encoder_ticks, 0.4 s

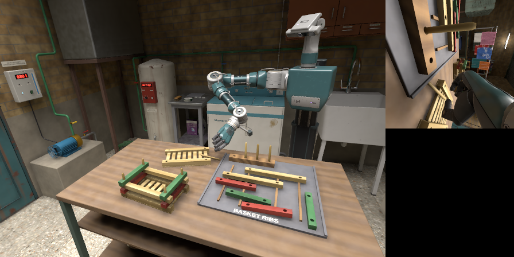R joints 94 69 -124 128 9 -68 45, 507 -296 923, 36 -64 -68, 88 48 0, 12, tips 17 28 106, 17 66 108, 6 43 74, -10 40 66, -22 39 60. Torso joints 705. Base. Camera 1298 237 1427, -71 -60 -38, -62 78 -6
3120,2829,639,3503,2148,1277,2555,12,17,28,106,17,66,108,6,43,74,-10,40,66,-22,39,60,705,0,0,2048

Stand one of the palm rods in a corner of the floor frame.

3079,2809,633,3470,2092,1332,2565,12,18,28,106,17,66,108,6,44,75,-10,40,65,-21,39,60,706,0,0,2048
